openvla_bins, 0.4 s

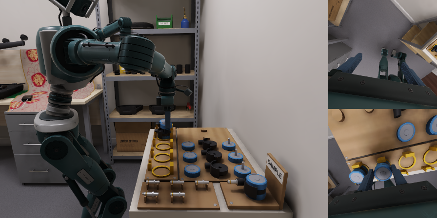R 17 57 927, 2 96 28, -3 28 -96, 49. L -214 -282 1299, 2 96 28, 39 25 -89, 110. Base. Camera 387, -2 -96 -28

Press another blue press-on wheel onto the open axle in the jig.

121 128 128 128 128 128 85 128 128 128 128 128 128 255 128 128 128
